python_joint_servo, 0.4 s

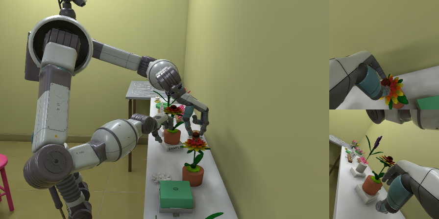R joints -7 48 -15 132 37 -25 2, 473 -152 135, 43 34 -84, 66 52 55, 66, tips 21 15 154, 33 101 155, 9 101 155. L joints 82 -7 -88 94 35 -88 97, 528 -402 242, -2 -20 -98, -99 10 0, 13, tips 21 -33 153, 23 -78 155, 9 -55 86. Torso joints 556. Camera 31 -1377 692, 32 89 -31, 95 -32 4
right.servo_j([-0.116, 0.845, -0.257, 2.303, 0.642, -0.431, 0.029])
right.gripper.move(0.066)
right.move_thumb(0.021, 0.015, 0.154)
right.move_index(0.033, 0.101, 0.155)
right.move_middle(0.009, 0.101, 0.155)
left.servo_j([1.430, -0.128, -1.535, 1.637, 0.606, -1.528, 1.692])
left.gripper.move(0.013)
left.move_thumb(0.021, -0.033, 0.153)
left.move_index(0.023, -0.078, 0.155)
left.move_middle(0.009, -0.055, 0.086)
torso.move(0.556)

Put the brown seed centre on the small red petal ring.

right.move_index(0.033, 0.102, 0.155)
left.servo_j([1.426, -0.125, -1.537, 1.636, 0.602, -1.522, 1.689])
left.gripper.move(0.000)
left.move_thumb(0.021, -0.037, 0.152)
left.move_index(0.023, -0.075, 0.154)
